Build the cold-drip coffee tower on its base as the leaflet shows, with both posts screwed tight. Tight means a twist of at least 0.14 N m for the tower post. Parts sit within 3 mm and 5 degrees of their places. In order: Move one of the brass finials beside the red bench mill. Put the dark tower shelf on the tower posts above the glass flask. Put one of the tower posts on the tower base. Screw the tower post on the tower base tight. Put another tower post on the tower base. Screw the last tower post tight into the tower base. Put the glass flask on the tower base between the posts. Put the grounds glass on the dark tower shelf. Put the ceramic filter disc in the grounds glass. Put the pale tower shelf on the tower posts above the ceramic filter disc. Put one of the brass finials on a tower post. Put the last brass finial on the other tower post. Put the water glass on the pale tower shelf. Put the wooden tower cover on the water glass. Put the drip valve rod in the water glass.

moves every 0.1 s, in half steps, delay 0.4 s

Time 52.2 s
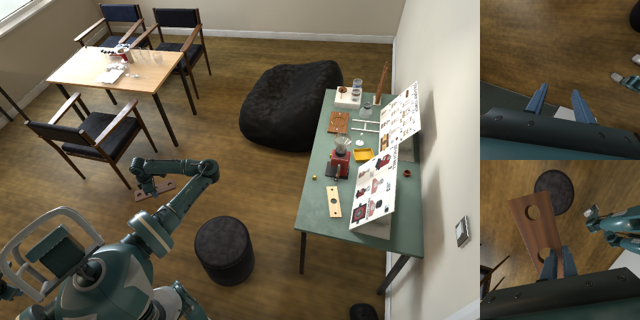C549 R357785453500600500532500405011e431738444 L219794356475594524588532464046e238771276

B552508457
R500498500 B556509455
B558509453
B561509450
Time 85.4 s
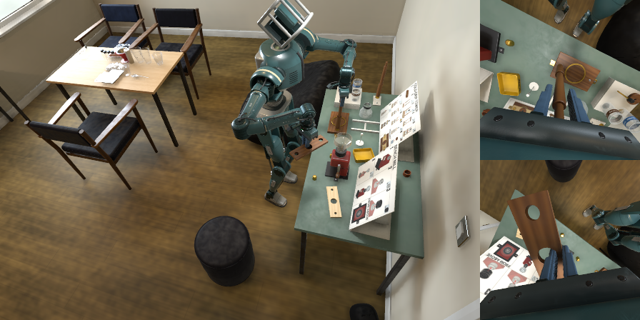C549 R542785510500600500447500585011e467738502 L608810609499600500494500600030e628763682

hold
hold
L500500500500500500470
hold
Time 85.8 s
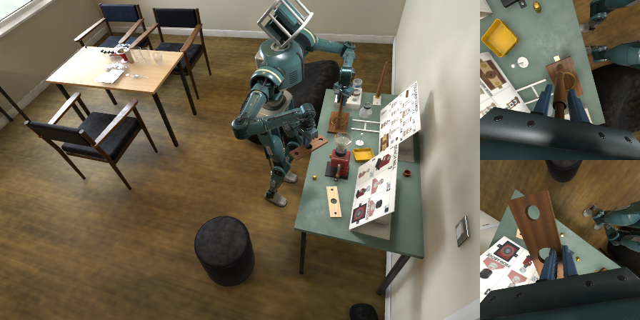C549 R542785510500600500447500585011e467738502 L608810609499600500434500576030e626767682

hold
hold
hold
hold
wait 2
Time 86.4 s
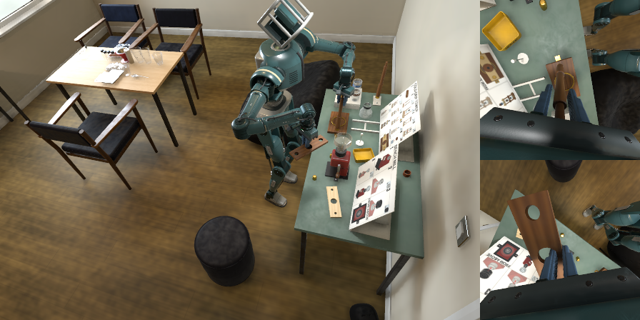C549 R542785510500600500447500585011e467738502 L608810609499600500433500574029e626767682

L499500502500524500500
L499500502500566500500
L499500502500594500500e506482501
L499500502500604500500
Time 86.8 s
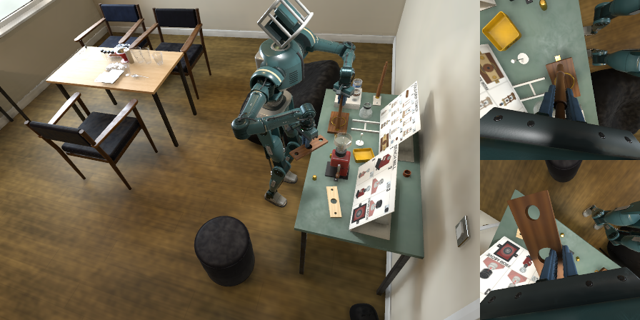C549 R542785510500600500447500585011e467738502 L608810609499600500433500574019e626767682

L499500502500604500500
L499500502500604500500
L499500502500604500500e506480501
L499500502500604500500
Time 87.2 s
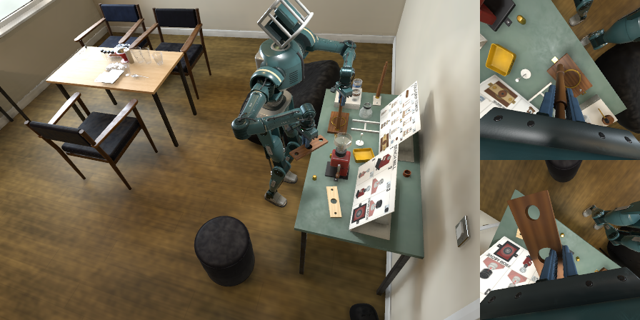C549 R542785510500600500447500585011e467738502 L608810609499600500480500598019e627764682

L499500502500604500500
L499500502500604500500
L499500502500604500500
L499500502500604500500
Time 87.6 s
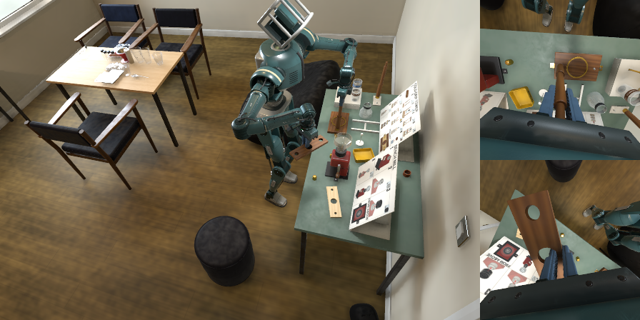C549 R542785510500600500447500585011e467738502 L608810609499600500564501577019e629760682

L501500503500604500500e504480500
L501500503500604500500
L501500503500602500500
L501500503500604500500
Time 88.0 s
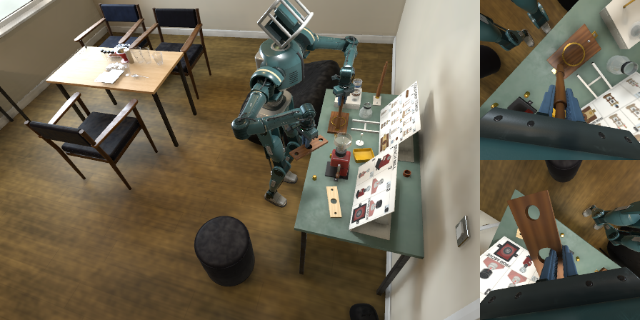C549 R542785510500600500447500585011e467738502 L608810609499600500598501518019e629758682

L501500503500604500500
L501500503500602500500
L501500503500604500500
L501500503500604500500e504484502
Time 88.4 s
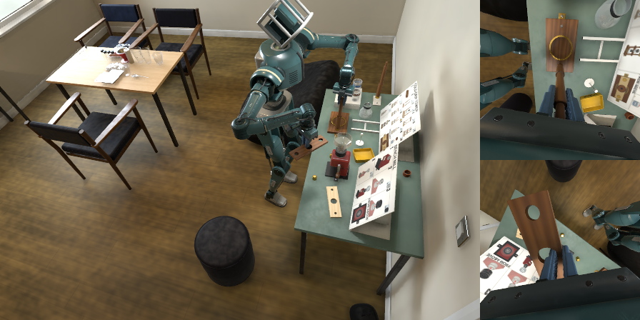C549 R542785510500600500447500585011e467737502 L608810609499600500582501442019e630755681

L501500503500604500500
L502500501500604500500
L502500501500602500500
L502500501500602500500
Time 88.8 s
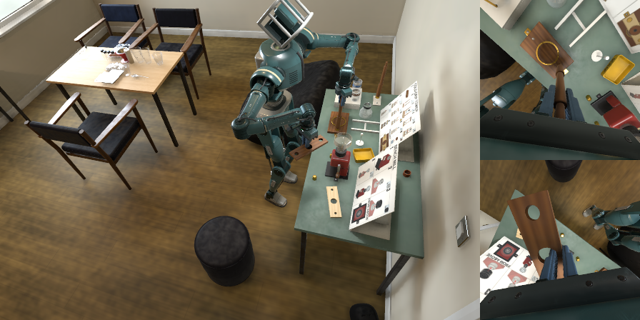C549 R542785510500600500447500585011e467737502 L608810609499600500516500401019e630753681

L502500501500604500500e503484499
L502500501500604500500
L502500501500604500500
L500500500500602500500
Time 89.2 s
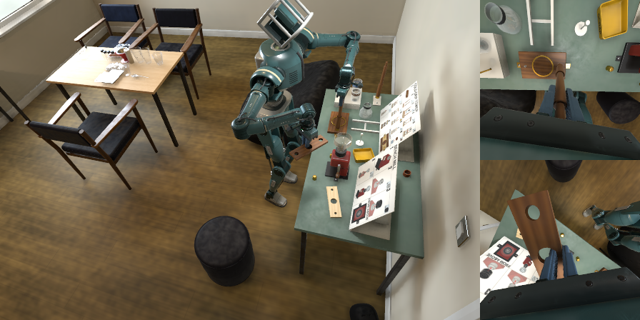C549 R542785510500600500447500585011e467738502 L608810609499600500441499419019e631750681

L500500500500580500500
L500500500500538500500
L500500500500510500500
hold
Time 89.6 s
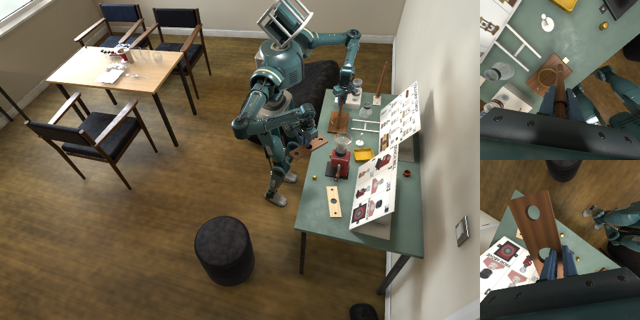C549 R542785510500600500447500585011e467737502 L608810609499600500401499485019e631747681

hold
L500500500500500500511
hold
hold
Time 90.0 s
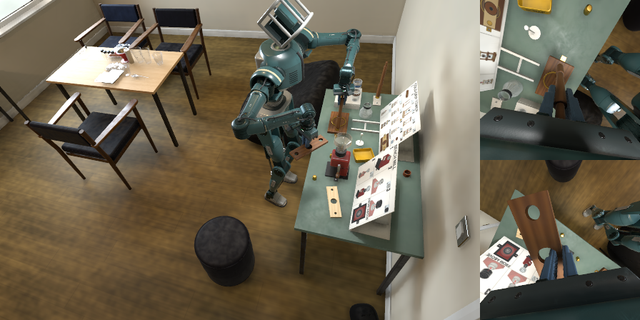C549 R542785510500600500447500585011e467737502 L608810609499600500401499512019e632747680

hold
L500500500500474500500
L500500500500432500500
L500500500500402500500e500504504
L500500500498394499500
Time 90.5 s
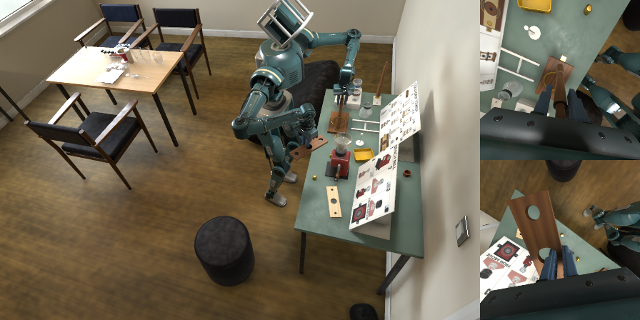C549 R542785510500600500447500585011e467737502 L608810609499600500401499512030e632747680

L500500500500392500500
L500500500500392500500
L500500500500394500500
L500500500500394500500e499506502
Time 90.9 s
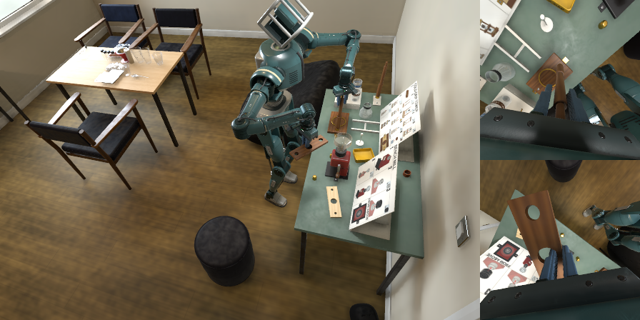C549 R542785510500600500447500585011e467737502 L608810609499600500409499458030e631748681

L500500500500392500500
L500500500500392500500
L500502500500394500500
L500500500500394500500
